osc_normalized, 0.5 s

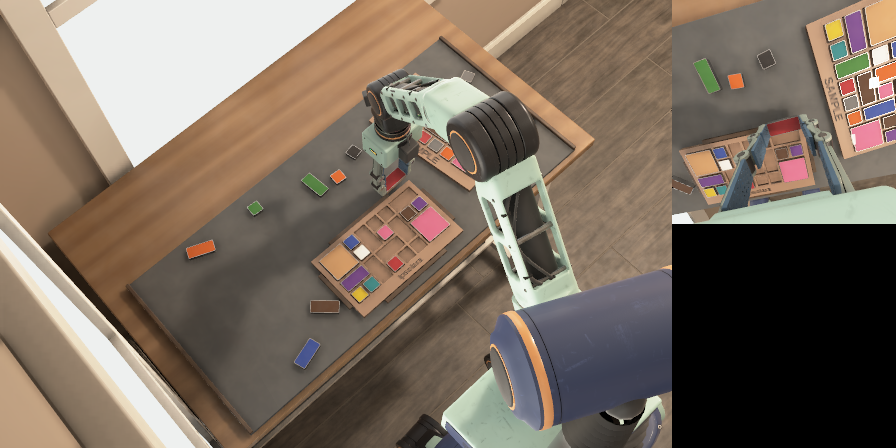R 502 -105 64, 1 0 -100, 3 -100 0, 53. Base. Camera -90 438 1547, 36 -24 -90, -66 -75 -7

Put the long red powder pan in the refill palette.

[-0.187, 0.027, -0.068, 0.000, 0.002, -0.032, 0.31, 0.000, 0.000, 0.000]
